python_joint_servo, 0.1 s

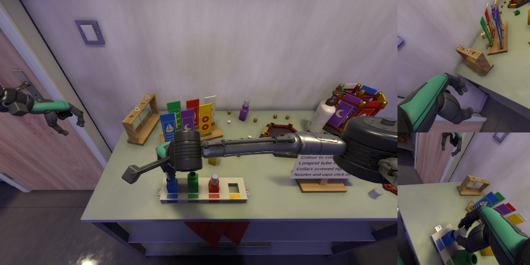R joints 78 23 -92 118 39 -74 71, 378 89 940, -2 2 -100, 87 49 0, 15, tips 15 31 124, 24 60 126, 6 61 125, -10 43 56, -22 41 51. L joints 39 63 -21 75 85 -68 -37, 543 459 967, 1 0 -100, -86 50 -1, 38, tips 15 -20 125, 23 -74 125, 6 -73 125, -10 -40 66, -21 -39 60. Torso joints 302. Base. Head 0 40. Camera 114 0 1361, 72 0 -70, 0 -100 0
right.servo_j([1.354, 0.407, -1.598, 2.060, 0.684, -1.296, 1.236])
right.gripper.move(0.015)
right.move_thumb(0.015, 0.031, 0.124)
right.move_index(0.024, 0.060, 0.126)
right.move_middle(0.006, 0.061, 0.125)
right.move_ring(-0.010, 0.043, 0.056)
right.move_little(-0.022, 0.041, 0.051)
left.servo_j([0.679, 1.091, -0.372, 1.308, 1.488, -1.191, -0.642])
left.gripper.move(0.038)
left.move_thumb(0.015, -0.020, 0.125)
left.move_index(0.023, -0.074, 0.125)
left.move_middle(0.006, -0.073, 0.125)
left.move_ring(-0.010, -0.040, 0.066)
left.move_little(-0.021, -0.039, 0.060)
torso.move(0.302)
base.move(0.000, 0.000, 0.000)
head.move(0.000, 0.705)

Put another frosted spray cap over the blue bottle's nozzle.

right.servo_j([1.342, 0.406, -1.607, 2.056, 0.667, -1.289, 1.240])
right.gripper.move(0.000)
right.move_thumb(0.018, 0.052, 0.117)
right.move_index(0.022, 0.048, 0.122)
right.move_middle(0.005, 0.053, 0.122)
right.move_little(-0.021, 0.041, 0.052)
left.move_thumb(0.015, -0.021, 0.125)
left.move_middle(0.006, -0.073, 0.126)
